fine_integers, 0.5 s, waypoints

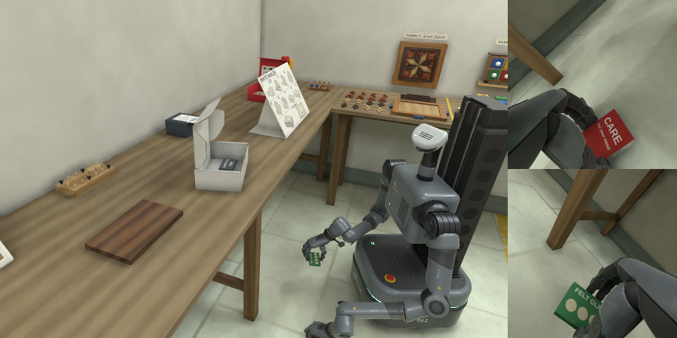R 458 -50 219, 3 1 -100, 100 -8 3, 51, tips 17 9 124, 26 77 125, 6 77 124, -15 76 121. L 473 254 18, -1 -1 -100, -78 63 0, 53, tips 17 -10 124, 27 -80 125, 6 -80 124, -14 -43 56. Base. Camera 801 1217 1395, -3 -88 -47, -100 2 2
45772,-5014,21908,22988,21250,498,5145,1664,896,12381,2624,7666,12517,560,7716,12448,-1523,7645,12094,47259,25412,1762,13506,-28219,139,5293,1680,-1045,12355,2654,-7976,12468,560,-8000,12425,-1356,-4278,5632,0,0,0

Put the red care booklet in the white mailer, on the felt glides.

45773,-5023,21951,22988,21250,501,3631,1711,1486,12377,2622,7343,12487,560,7602,12424,-1617,7587,12091,47206,25438,2319,13515,-28231,161,3793,1782,-2247,12275,2655,-7279,12358,560,-7378,12283,-1340,-4236,5652,-7,0,1
